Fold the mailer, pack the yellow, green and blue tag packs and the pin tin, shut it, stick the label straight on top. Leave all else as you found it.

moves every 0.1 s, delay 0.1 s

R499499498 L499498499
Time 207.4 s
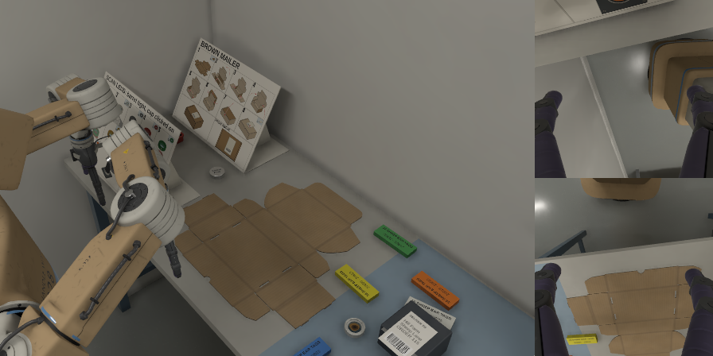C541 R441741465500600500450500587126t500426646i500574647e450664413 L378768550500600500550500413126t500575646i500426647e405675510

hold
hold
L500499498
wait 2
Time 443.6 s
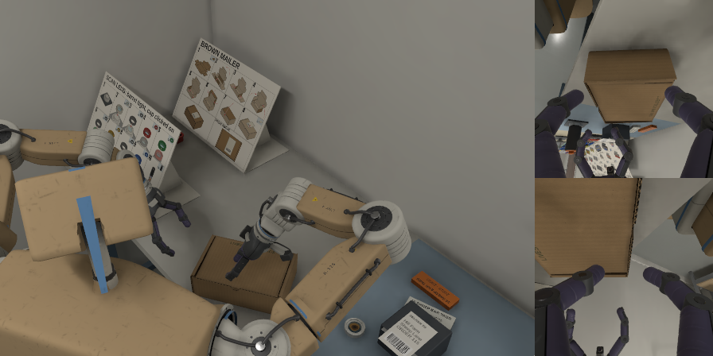C541 R479766474451586511471495404040t500472646i500528646e549690426 L443767499551585485529499596085t500551646i500449647e354693496

hold
B499500499
B492503490
B480508475
B467514459
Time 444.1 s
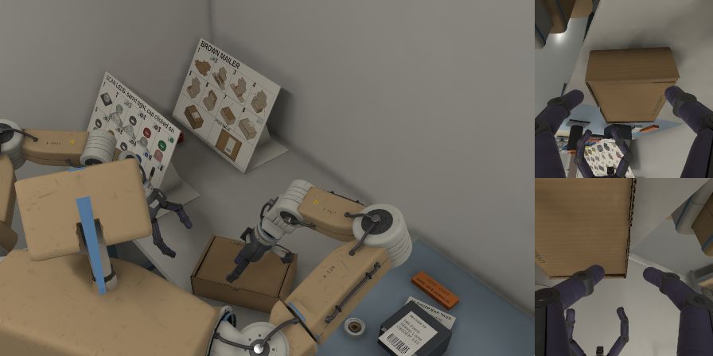C541 R479767472451586511469495405040t500472646i500528646e549690423 L444767497551585484531500595085t500551646i500449647e354693495

B457519445
B451522438
B449523436
B452522439
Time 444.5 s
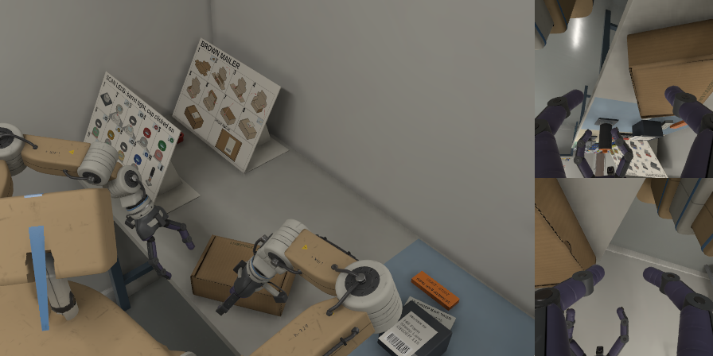C541 R476766446453586520454495411040t500472646i500528646e538690390 L445766477548585476546499589085t500551646i500449647e357693492

B459518447
B470513461
B484507480
hold
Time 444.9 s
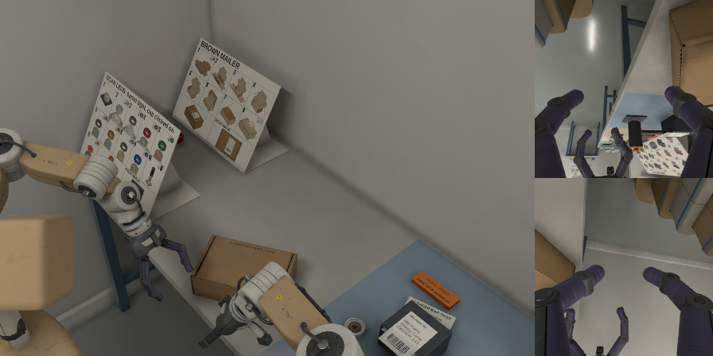C541 R470766427457586526442495419040t500472646i500528646e523690361 L444766462544585470558499581085t500551646i500449647e360693489

hold
hold
hold
hold
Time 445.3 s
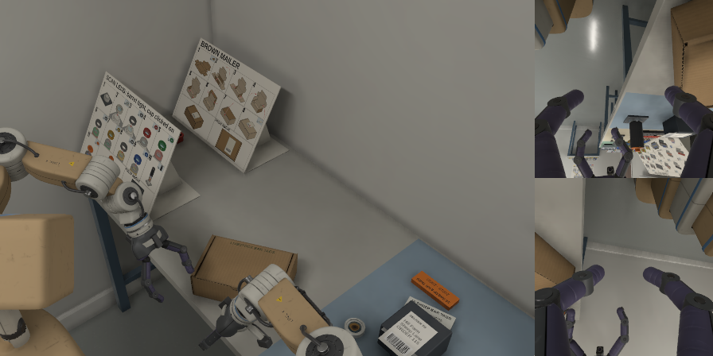C541 R471767427457586526441495419040t500472646i500528646e521690358 L445767462543585469558500581085t500551646i500449647e360693488

hold
hold
R507499498501501497500t500504500i500495500 Lt500492500i500506500
R517499497503503493500 Lt500487500i500511500
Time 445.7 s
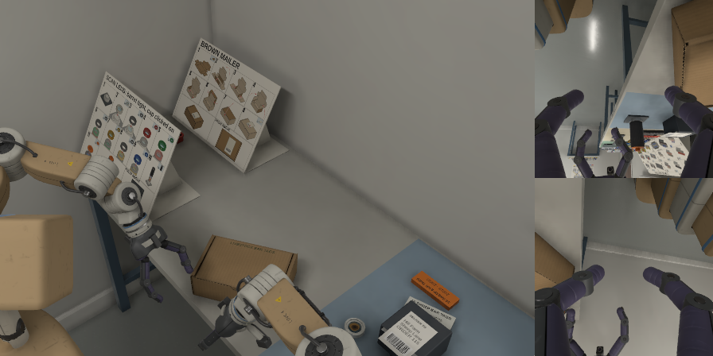C541 R471766427457586526441496419040t500472646i500528646e521690358 L444767462544585469558499581085t500551646i500449647e359693488

R531499496505505489500t500502500i500499500 Li500511500
R542499495506507485500t500507498i500489497 Li500511500
R549499494507508482500t500500501i500499500 Lt500497500i500512500
R550500494507508481500t500507498i500489497 Lt500489500i500512500
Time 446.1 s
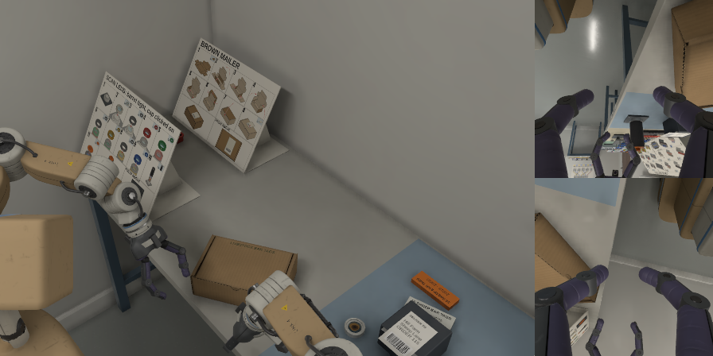C541 R487767426476590536436513425027t500478645i500521645e523688352 L444767462544585469558499581060t500539646i500462647e359693488

R550500495507509481500t500498501i500503501e502495485 Lt500489500i500512500
R550500495507509481500i500503501e502498487 Lt500488500i500513500
R551500495508509480500e503501488 Lt500487500i500513500
R550501495507508480500 Lt500487500i500511500
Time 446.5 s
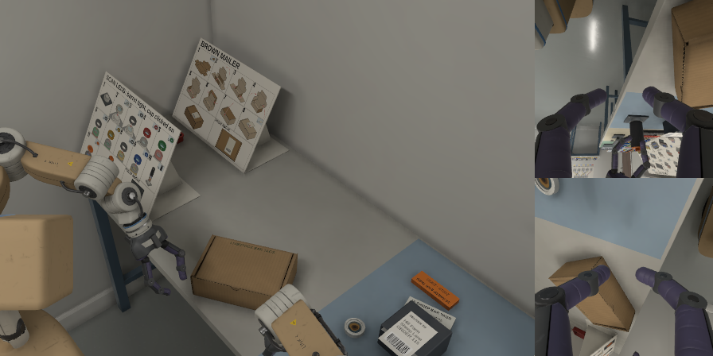C541 R510767424506588547434539436027t500477646i500521646e524686344 L444767462544585469558499581034t500526646i500476647e359693488

R550500495507508481500 Lt500491497i500512496
R551500495508509481500 Lt500496500i500504500
R550501495508509481500e508522491 Lt500491497i500514495
R551501495508509480500e508524492 Lt500500501i500498501
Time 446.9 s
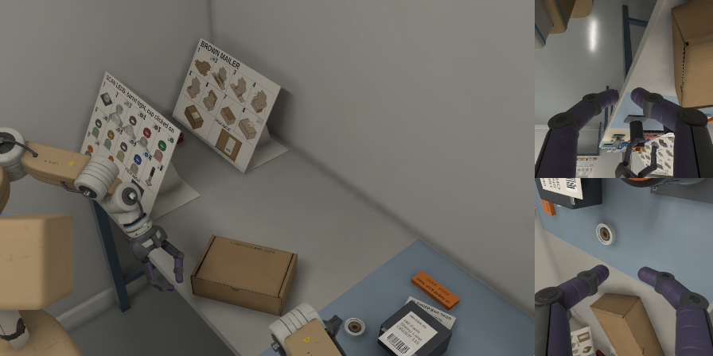C541 R533767422535577553441563449030t500476646i500522646e526689339 L445767462544585469558499581012t500515645i500487646e359693488

R550501495508509480500e507525492 Li500497501
R547501496508508481500e507528491
R535501496506506486500
R523500497504504491500
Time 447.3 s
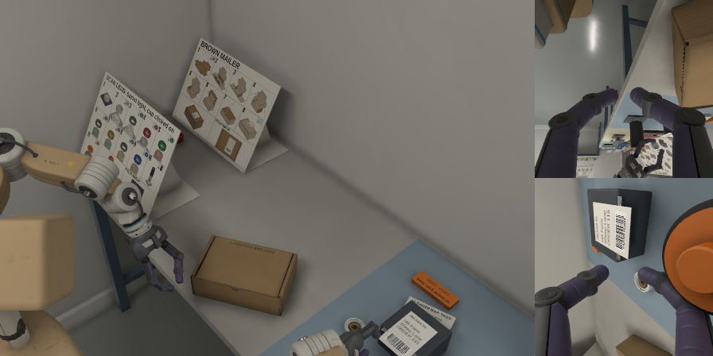C541 R554768421560559555455581463030t500476646i500523646e529700334 L445767462544585469558499581012t500515646i500486646e359693488

R513500496501502494500
R506501495500500497500
Ri500502500
hold
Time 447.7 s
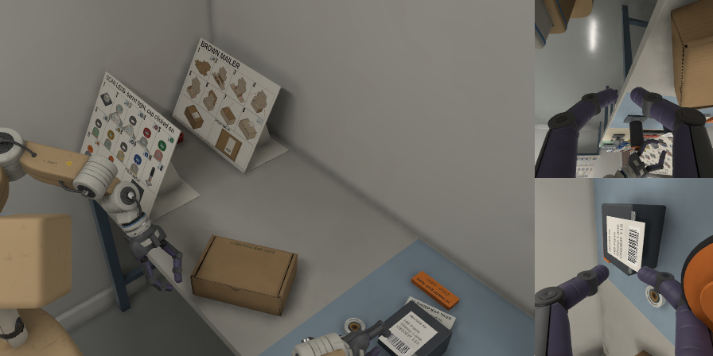C541 R558767421566553553458585467029t500476646i500522646e529703335 L444767463544584469558499581013t500515646i500486646e359693488

hold
Ri500501501
L501498497
hold
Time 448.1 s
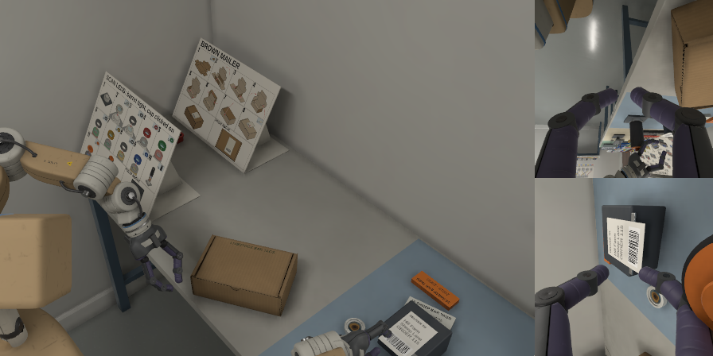C541 R558767421566553553457585468031t500476646i500524647e529703336 L444767462544585469558499581013t500515646i500486646e360693488

L501498497
hold
Ri500501500
hold
R501501495 L503499500
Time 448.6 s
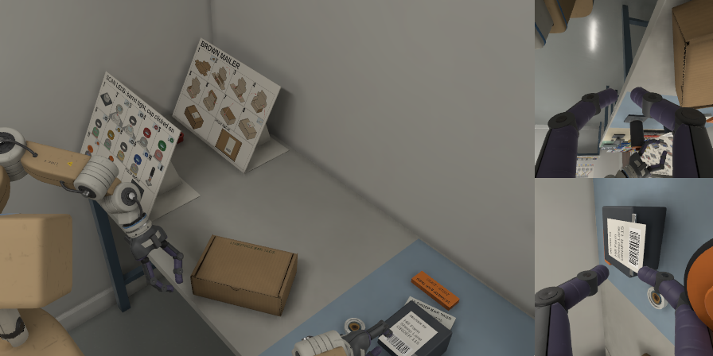C541 R559767422567553552457585468030t500476646i500522647e529703336 L444766462544585469558499581013t500515646i500486646e360693488

R500499497i500501499 L507499504500498499500
R498493501 L513498510500496499500
R495486506i500502499 L519498517499495498500
R494478509499495500500i500502500 L524499522499494498500
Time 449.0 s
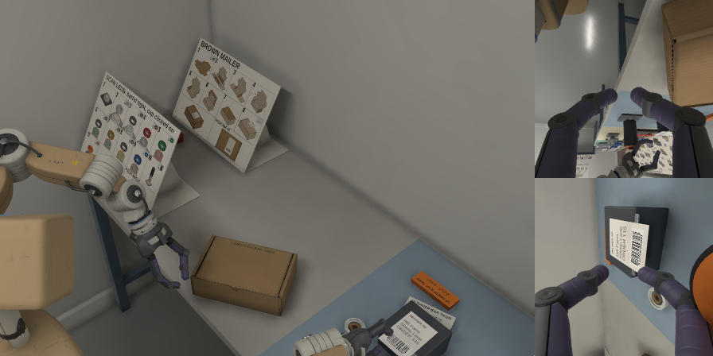C541 R559766422566553553458585467030t500476646i500523646e529702336 L449766465546584471555499583013t500515646i500486646e361694488

R497471508498493501500i500501500 L525499526499493498500
R502468504497490502500i500499500 L526498526499492497500
R505471498496488502500 L526498525499492497500
R507476493497485502500 L527498525500492497500
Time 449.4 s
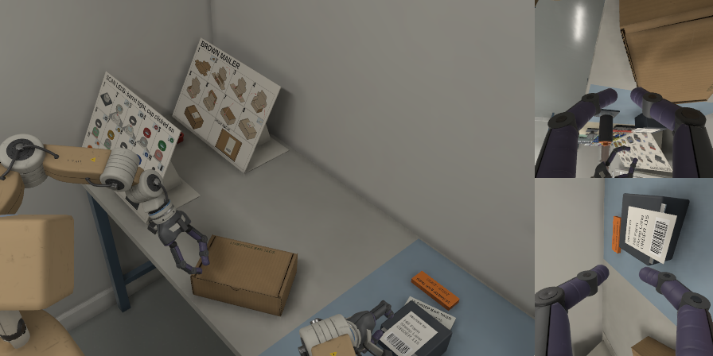C541 R559754425559556558461583459031t500476646i500524646e528697333 L461766477551582473546500589013t500515646i500486646e368697487

R509485490498481502500 L527499525500492497500
R510493487499478502500 L526498525500493497500
R510497486500478502500 L525498525499493497500
R511498487500477501500 L526498525499492497500
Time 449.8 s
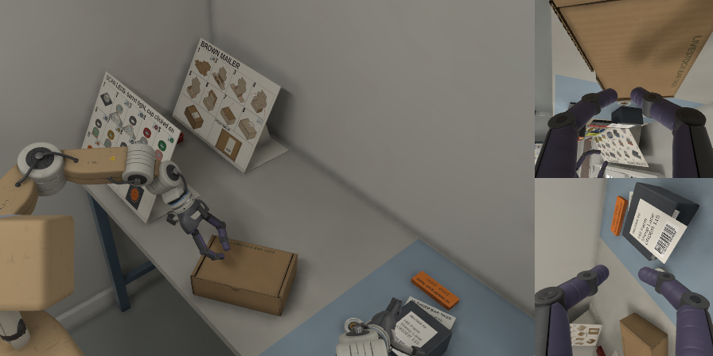C541 R562749421539560570472580447030t500476646i500523646e527700318 L473766488556580478537500593013t500515646i500486646e378700484

R511501489500477501500e499503494 L525499524500492497500
R510505491500477501500 L522499522500493497500
R510508494500478500500 L515498516500495498500
R508509497500480500500 L509498509500497498500
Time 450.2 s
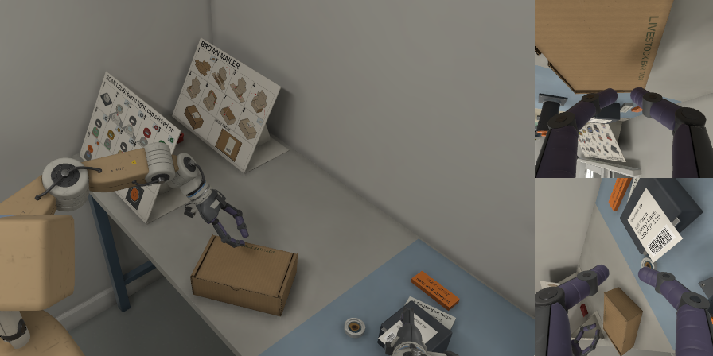C541 R567751417513560579490580440030t500476646i500523646e527703313 L484766498561577482528500596013t500515646i500486646e391704477

R504506499500485500500
R501503499500492500500
R499500499500497500500
R498499499 L497498499
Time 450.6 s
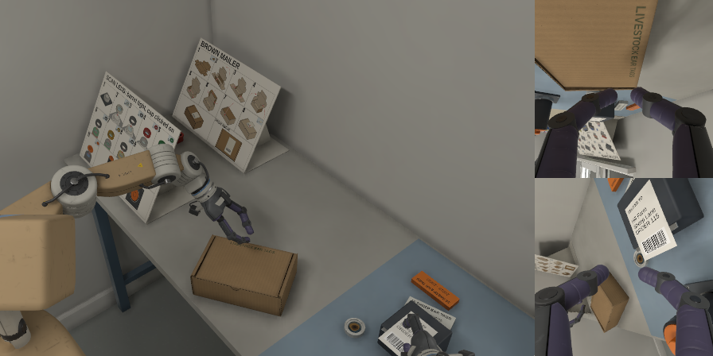C541 R569754416498560580502580440030t500476646i500523646e528703319 L486766500562577483526500597013t500515646i500486646e396706473

hold
hold
hold
hold
R497498500 L495499498
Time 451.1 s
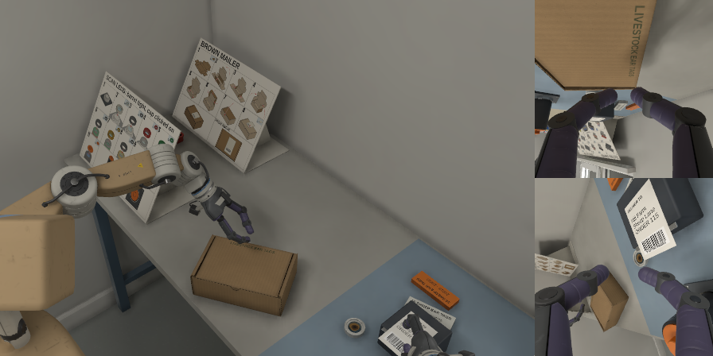C541 R569754416498560580502580440030t500476646i500523646e528703319 L486766500562577483526500597013t500515646i500486646e396707473

L493499498
R497497500
hold
hold
